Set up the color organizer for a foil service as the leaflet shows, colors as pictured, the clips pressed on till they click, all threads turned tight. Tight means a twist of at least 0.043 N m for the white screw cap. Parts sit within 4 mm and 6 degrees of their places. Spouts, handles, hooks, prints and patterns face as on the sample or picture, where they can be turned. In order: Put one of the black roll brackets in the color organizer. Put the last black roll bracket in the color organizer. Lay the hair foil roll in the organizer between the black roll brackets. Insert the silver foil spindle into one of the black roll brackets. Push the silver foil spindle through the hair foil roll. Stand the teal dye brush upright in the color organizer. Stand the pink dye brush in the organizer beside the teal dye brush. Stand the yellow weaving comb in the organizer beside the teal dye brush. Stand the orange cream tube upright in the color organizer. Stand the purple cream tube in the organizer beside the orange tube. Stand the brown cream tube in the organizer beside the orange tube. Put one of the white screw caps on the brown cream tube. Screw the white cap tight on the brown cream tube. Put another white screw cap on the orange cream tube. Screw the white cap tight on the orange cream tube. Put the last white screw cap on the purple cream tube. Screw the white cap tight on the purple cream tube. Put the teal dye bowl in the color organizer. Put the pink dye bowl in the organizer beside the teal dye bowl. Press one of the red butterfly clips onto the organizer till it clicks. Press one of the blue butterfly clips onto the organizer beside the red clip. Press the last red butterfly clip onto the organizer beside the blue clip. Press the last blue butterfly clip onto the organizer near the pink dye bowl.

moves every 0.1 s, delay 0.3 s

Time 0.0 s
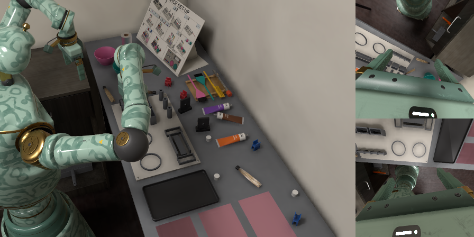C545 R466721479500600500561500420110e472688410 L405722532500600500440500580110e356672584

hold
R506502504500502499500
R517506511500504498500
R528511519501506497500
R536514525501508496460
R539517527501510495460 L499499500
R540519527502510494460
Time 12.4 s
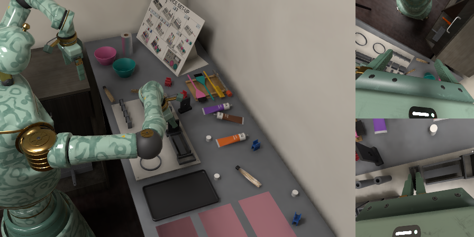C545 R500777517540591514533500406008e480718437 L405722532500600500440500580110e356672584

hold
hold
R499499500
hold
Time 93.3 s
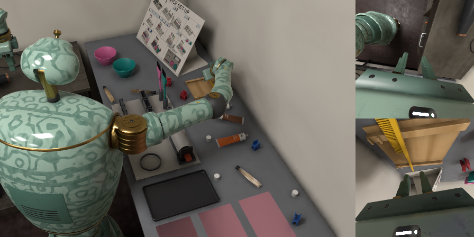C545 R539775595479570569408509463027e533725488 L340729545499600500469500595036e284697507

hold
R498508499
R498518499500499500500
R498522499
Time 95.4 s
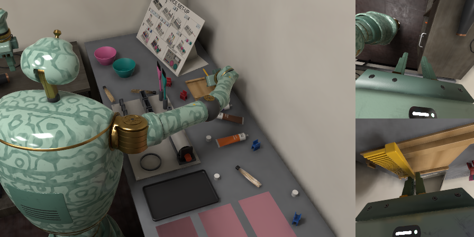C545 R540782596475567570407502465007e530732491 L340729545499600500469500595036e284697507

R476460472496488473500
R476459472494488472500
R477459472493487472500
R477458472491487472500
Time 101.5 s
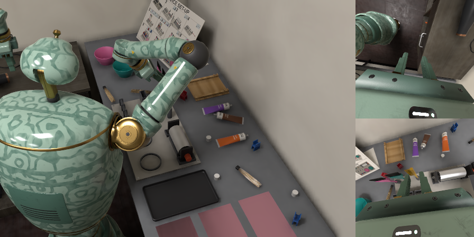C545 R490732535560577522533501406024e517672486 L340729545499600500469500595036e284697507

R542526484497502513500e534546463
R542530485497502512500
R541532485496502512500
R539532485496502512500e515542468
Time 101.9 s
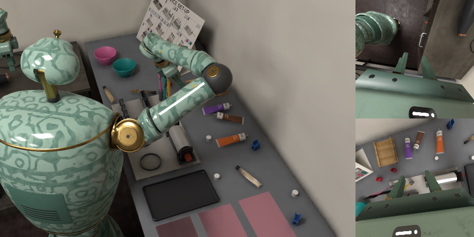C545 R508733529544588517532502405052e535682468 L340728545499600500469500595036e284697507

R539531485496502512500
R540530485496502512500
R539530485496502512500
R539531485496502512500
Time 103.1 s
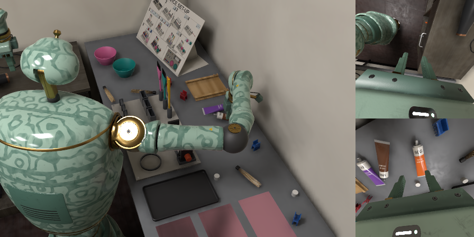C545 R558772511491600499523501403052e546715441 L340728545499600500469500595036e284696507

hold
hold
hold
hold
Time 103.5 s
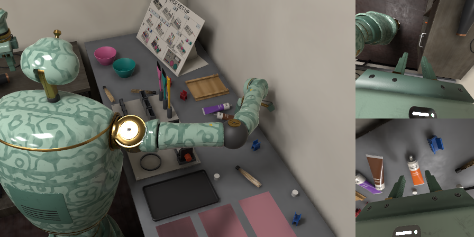C545 R565777509484599496522500403052e546714444 L340729545499600500469500595036e284696507

R499500500
hold
hold
R500500500
hold
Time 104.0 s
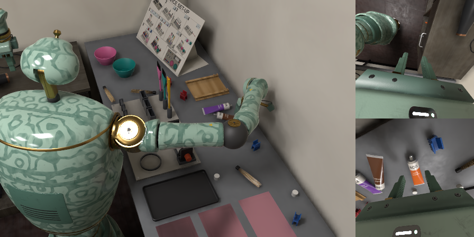C545 R565777509484599496522500403052e546714444 L340729545499600500469500595036e284696507

hold
R500511500
R500523499501499500500
R500528499
R501524499
R500514499
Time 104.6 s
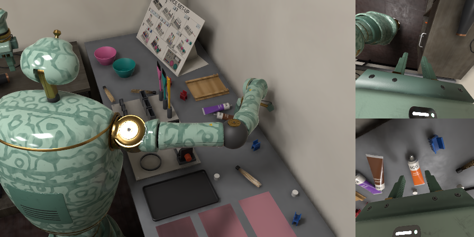C545 R565779509484599496522500403052e546715445 L340729545499600500469500595036e284696507

R500505499
hold
hold
R500499500500500500479
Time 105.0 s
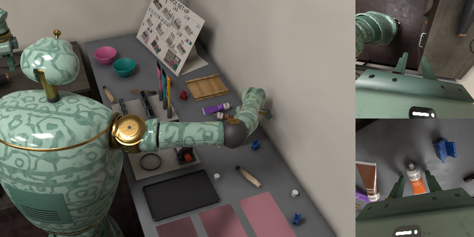C545 R565788509484599496523500403052e546716446 L340729545499600500469500595036e284696507

hold
hold
hold
hold
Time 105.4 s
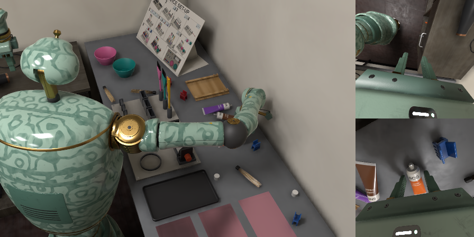C545 R565789509484599497523501403034e546716446 L340729545499600500469500595036e284696507

hold
R500491500500500500497
R498480500500500499500
R493469503501500497497
R486462506502499494500
R478459510503498491497
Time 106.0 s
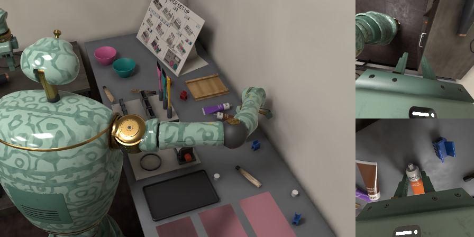C545 R565786509484599497523501403033e546716446 L340729545499600500469500595036e284696507

R471460513503498488500
R468460515503498487500
R467460516504498486497
R467460515504498487500
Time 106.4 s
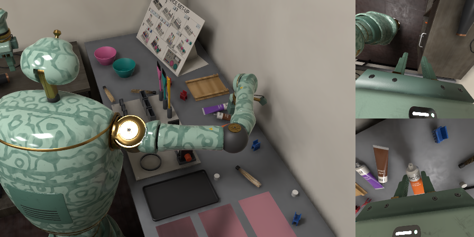C545 R559771512495600500525501403033e546716441 L340729545499600500469500595036e284696507

R467460515504497487500
R467460515503497487497
R468460515503498487500
R468459515503498486500
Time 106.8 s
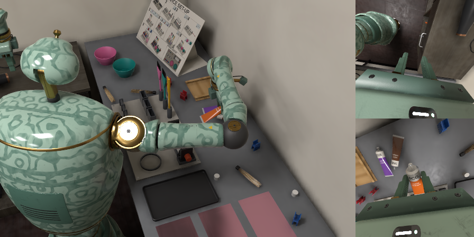C545 R545754518515599506527501404033e546713443 L340729545499600500469500595036e284696507

R467458515503498486500
R467459515503498486497
R468459515503498487500e482459530
R467459515503497486500e476453528
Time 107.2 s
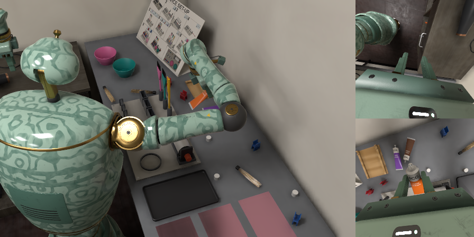C545 R531738524534593511531500405033e545703453 L340729545499600500469500595036e284696507

R467460515503497486500
R464465516503498485500
R461473518503498484500e459457531
R458484519503498482500e451459533
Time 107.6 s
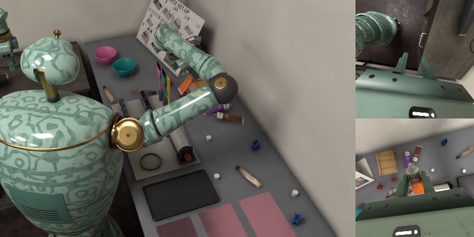C545 R517721531552584516534498406033e537687465 L340729545499600500469500595036e284696507

R457495519503498482500e448467534
R459511518503498483497e448479538
R462524517503498484500e448490540
R467535514502498486500e450501541
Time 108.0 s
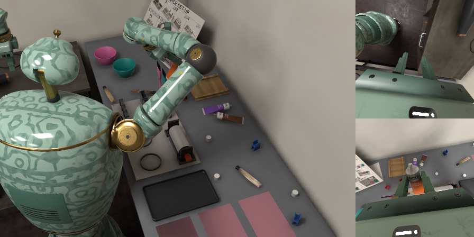C545 R501712538570568521535493407033e521669478 L340729545499600500469500595036e284696507

R470540512501498488500e452509539
R472542512501498489500e451515537
R473543511502499489500e448520535
R473542511502499489500
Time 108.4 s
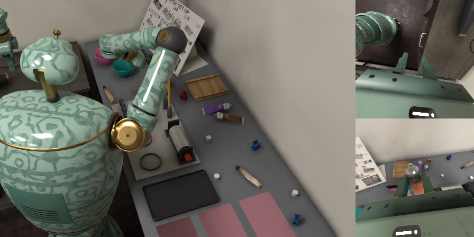C545 R486722545583550525534488407033e498663495 L340729545499600500469500595036e284696507

R474541510501499490500
R480538507501499492500
R487532505501499495500
R494518502
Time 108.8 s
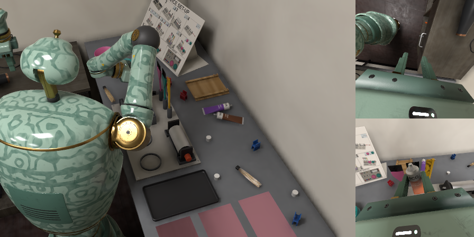C545 R474740550590535527533485407033e477672509 L340729545499600500469500595036e284696507

R498507500
hold
hold
hold
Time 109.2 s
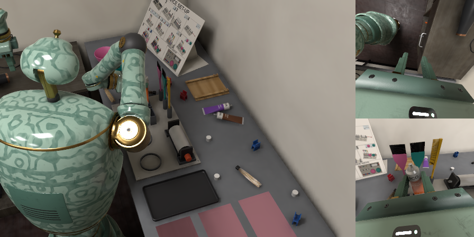C545 R469751552592528527533484407033e465683516 L340729545499600500469500595036e284696507

hold
R501499499
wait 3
R500502499
R499505499500501499500
R499506501501501500500
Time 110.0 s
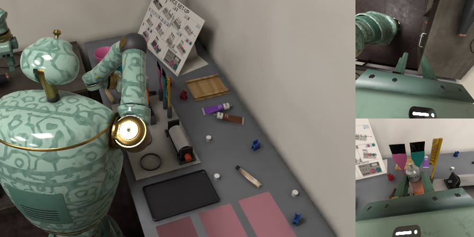C545 R470751551592529528533484407033e465683516 L340729545499600500469500595036e284696507

R499505501503500501500
R501503498505500502500
R502502495506500502500
R502501494507500503497
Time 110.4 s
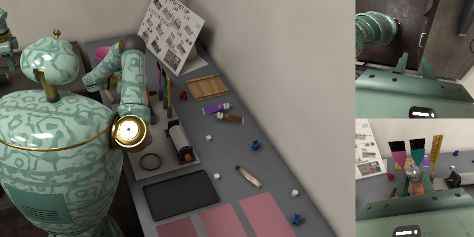C545 R469753552592529527532484407033e464684517 L340729545499600500469500595036e284696507

R502502494508500503500e501498499
R502504494507500502500
R502507495505500501500
R501513496503500501497
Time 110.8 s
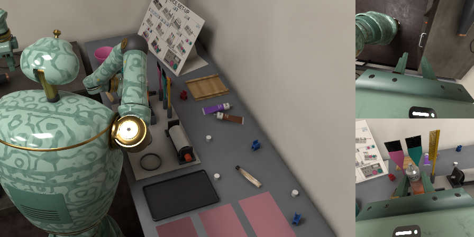C545 R470754550591529530533494406033e466685517 L340729545499600500469500595036e284696507

R501518497
R500521498500500500500
R500521499
R500513500
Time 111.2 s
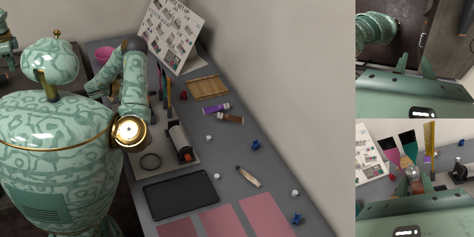C545 R470759548590529532533501406033e466686518 L340729545499600500469500595036e284696507

hold
R500500499
hold
hold
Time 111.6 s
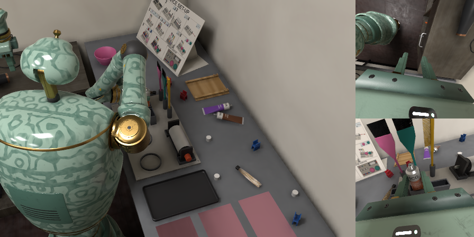C545 R471765548590529532533501406033e465693520 L340729545499600500469500595036e284697507

hold
R500499500500500500512
hold
hold
R500500499
